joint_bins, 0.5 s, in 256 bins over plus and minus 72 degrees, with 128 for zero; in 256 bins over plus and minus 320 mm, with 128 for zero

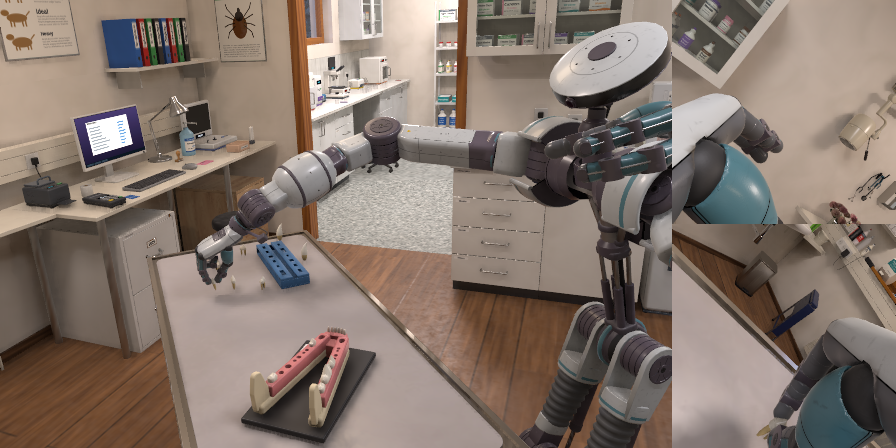R joints 110 44 -119 65 68 -35 31, 945 -450 58, 14 -26 -96, 99 11 11, 0, tips 21 44 152, 25 71 155, 9 54 84. L joints 47 57 32 123 45 -85 90, 548 583 599, 91 -35 -22, -39 -91 -17, 119, tips 21 14 152, 30 -130 154, 6 -130 154. Torso joints 546. Base. Camera 939 1098 740, -22 -92 -33, -97 25 -5

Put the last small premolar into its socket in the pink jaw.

130 129 129 129 129 126 126 1 128 128 128 128 128 128 128 129 126 128 128 128 128 128 128 128 255 128 128 128 128 128 128 128 128 128 128 128 128 128
